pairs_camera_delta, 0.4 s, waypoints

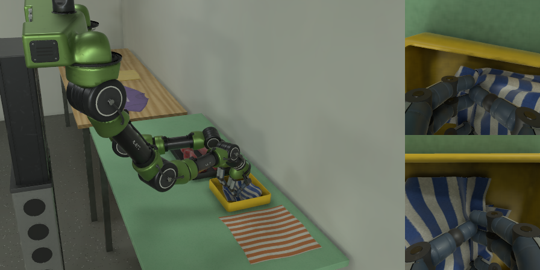R 145 238 1798, -6 84 54, -89 20 -41, 0, tips 0 -3 142, 12 5 144, -12 4 144. L 111 209 1857, 5 94 34, 89 -20 42, 0, tips 0 5 142, 12 -6 145, -12 -4 144. Base. Camera 1014, 3 -90 -43

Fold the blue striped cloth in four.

R: position x=+8 y=-24 z=-10 thumb thumb_x=+0 thumb_y=-4 thumb_z=+4 index index_x=+0 index_y=+1 index_z=+3 middle middle_x=+0 middle_y=+2 middle_z=+3 | L: position x=+8 y=-25 z=-8 rotation rx=+0.1 ry=+0.4 rz=+0.3 thumb thumb_x=+0 thumb_y=-8 thumb_z=-3 index index_x=+0 index_y=+9 index_z=-3 middle middle_x=+0 middle_y=+5 middle_z=-2 | base forward=+0 left=+0 turn_left=+0.0
